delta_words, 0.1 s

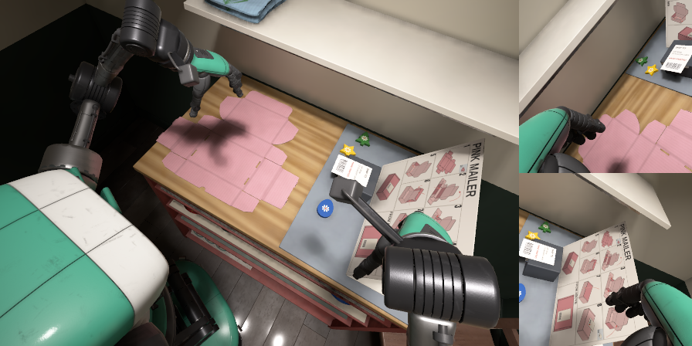R 222 408 103, 0 100 0, 80 0 60, 96, tips 15 -12 123, 21 106 124, 4 106 125, -13 107 122, -28 104 102. L -71 436 433, 0 100 0, -80 0 -60, 96, tips 15 12 123, 21 -106 124, 4 -106 125, -13 -107 122, -28 -104 102. Base. Camera 1640, 5 87 50, 100 -6 0

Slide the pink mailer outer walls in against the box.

R left 5 up 3 near 1 tipaway 0 L left 5 up 2 near 1 tipaway 0 B468510505
